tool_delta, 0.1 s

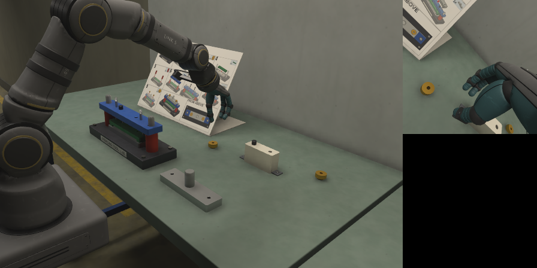R 55 375 989, 0 100 0, 75 0 66, 31, tips 13 17 105, 20 61 106, 5 61 105. Base. Camera 500, 1 40 92, 100 -2 0

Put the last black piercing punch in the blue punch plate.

R444533510500500501501t500499500i500500500m500500500 B500500500
